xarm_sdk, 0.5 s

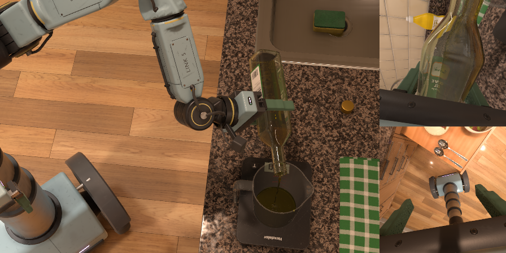R 422 3 422, 0 0 -100, 0 -100 0, 110. L 483 602 200, 40 82 -41, -28 -32 -91, 61. Camera 860 122 1314, -38 24 -89, 61 79 -5
right.set_servo_cartesian([421.7, 2.9, 422.1, -180.0, 0.0, 0.0])
right.set_gripper_position(850)
left.set_servo_cartesian([482.6, 601.6, 199.7, -114.5, 5.8, -28.5])
left.set_gripper_position(475)

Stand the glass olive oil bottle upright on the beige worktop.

right.set_servo_cartesian([421.3, 2.5, 422.2, -180.0, 0.0, 0.0])
left.set_servo_cartesian([486.8, 597.7, 176.9, -116.5, -10.4, -28.4])
left.set_gripper_position(399)
